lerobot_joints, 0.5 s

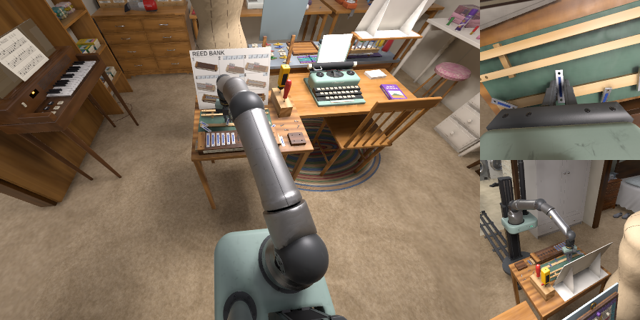R joints -15 64 -8 52 7 60 20, 738 138 789, 7 -1 -100, -20 -98 0, 14. Torso joints 451. Camera 4 143 1452, 57 -5 -82, -10 -100 0
{"j1.pos": -15.1, "j2.pos": 64.0, "j3.pos": -8.0, "j4.pos": 52.4, "j5.pos": 6.5, "j6.pos": 60.3, "j7.pos": 20.3, "grip.pos": 12, "t1.pos": 451.5}

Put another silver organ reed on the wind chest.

{"j1.pos": -15.5, "j2.pos": 51.5, "j3.pos": -8.1, "j4.pos": 71.9, "j5.pos": 8.0, "j6.pos": 50.0, "j7.pos": 14.8, "grip.pos": 7, "t1.pos": 451.9}
